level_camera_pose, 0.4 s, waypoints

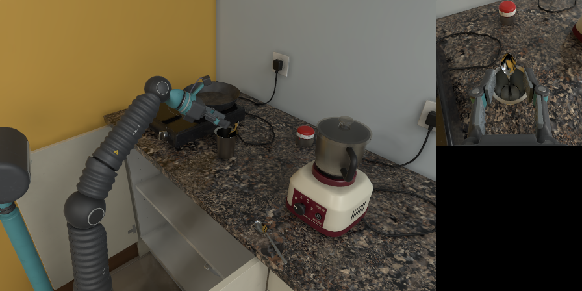R 16 512 952, 81 54 21, 27 -2 -96, 42. Camera 1561, 0 54 84, 100 -1 0
R504628488581554521527498404042

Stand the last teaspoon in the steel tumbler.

R503621472580559510504511401045
